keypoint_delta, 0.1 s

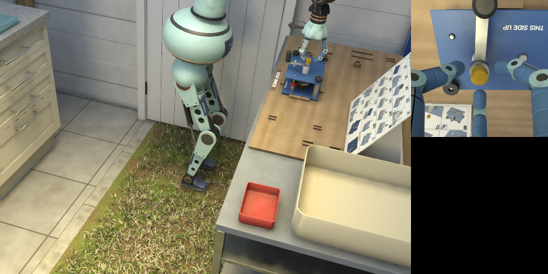R 462 757 1593, -1 100 0, 72 0 69, 41, tips 0 -29 146, 25 14 147, -24 14 147. Base. Camera 1755, 5 59 80, 100 -8 0

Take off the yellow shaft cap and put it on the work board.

R500502501496500496503500502t500500500i500501500m500500500 B500500500
